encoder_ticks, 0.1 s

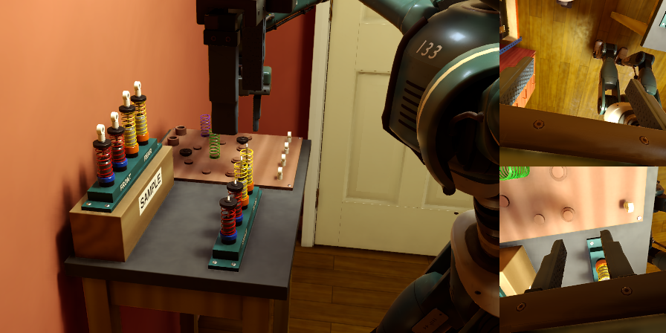R joints 116 51 -121 109 -78 76 -43, 436 -240 123, 0 -1 -100, -100 -10 0, 42. L joints 1 121 31 104 130 -108 29, 316 365 388, 0 0 -100, 0 -100 0, 110. Torso joints 405. Base. Camera 218 835 547, 17 -89 -43, -98 -19 1
3364,2624,672,3289,1161,2908,1557,42,2061,3423,2397,3235,3526,816,2383,110,405,0,0,2048

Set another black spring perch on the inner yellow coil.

3350,2687,653,3246,1138,2908,1500,42,2061,3422,2396,3236,3525,817,2383,110,405,0,0,2048
